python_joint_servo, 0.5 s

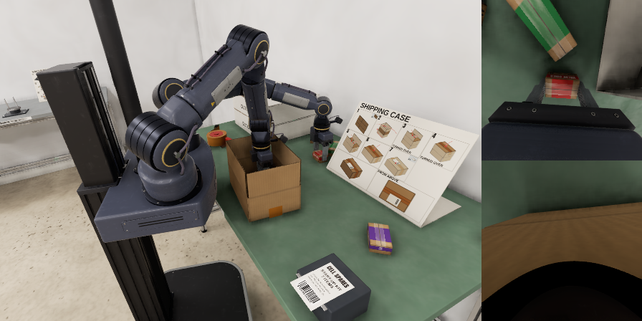R joints -40 74 1 93 -33 30 65, 363 112 41, 0 0 -100, 12 -99 0, 63. L joints 23 86 48 45 -75 71 28, 649 233 25, 0 0 -100, 14 -99 0, 59. Torso joints 585. Base. Camera 184 -799 621, 9 87 -48, 98 -15 -9
right.servo_j([-0.698, 1.291, 0.011, 1.627, -0.582, 0.528, 1.134])
right.gripper.move(0.063)
left.servo_j([0.402, 1.502, 0.838, 0.780, -1.317, 1.236, 0.489])
left.gripper.move(0.059)
torso.move(0.585)
base.move(0.000, 0.000, 0.000)

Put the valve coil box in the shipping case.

right.servo_j([-0.709, 1.047, 0.083, 1.683, -0.508, 0.726, 1.077])
left.servo_j([0.406, 1.474, 0.839, 0.808, -1.308, 1.247, 0.500])
left.gripper.move(0.050)
